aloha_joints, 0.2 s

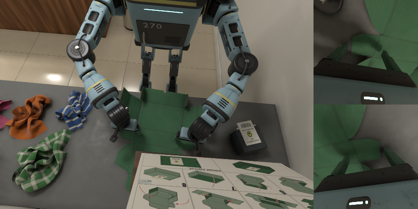R joints 96 18 -93 63 -93 75 -131, 589 -115 21, -1 9 -100, -8 -99 -9, 100. L joints 99 22 -97 58 92 -74 31, 610 178 26, -2 -8 -100, -8 -99 9, 100. Torso joints 467. Base. Camera 858 29 896, -44 -2 -90, -10 99 3
[1.725, 0.388, -1.690, 1.014, 1.611, -1.293, 0.537, 0.91, 1.682, 0.317, -1.627, 1.092, -1.624, 1.314, -2.287, 0.91, 0.467, 0.000, 0.000, 0.000]

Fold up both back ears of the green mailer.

[1.705, 0.373, -1.692, 0.988, 1.598, -1.277, 0.528, 0.91, 1.666, 0.303, -1.636, 1.067, -1.638, 1.298, -2.294, 0.91, 0.467, 0.000, 0.000, 0.000]
